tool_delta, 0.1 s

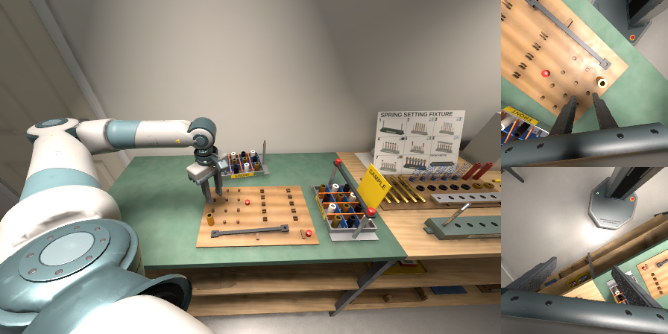R 454 271 60, 0 100 0, -80 0 60, 128. L -133 502 449, -1 100 1, -63 1 -77, 38. Base. Head 37 39. Camera 601, 0 63 78, 100 0 0

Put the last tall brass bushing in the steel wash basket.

R500500500500500500500 L519543505499501500500 B500500500
